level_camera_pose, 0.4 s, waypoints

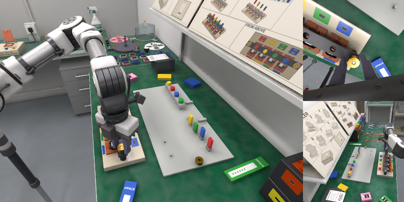R -97 431 357, 0 100 0, 86 0 -52, 33. Base. Camera 506, -1 59 80, 100 2 0
R476608339500600500586500448033 B500500500

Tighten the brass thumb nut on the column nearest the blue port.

R476608339501600500599500485014 B499500500
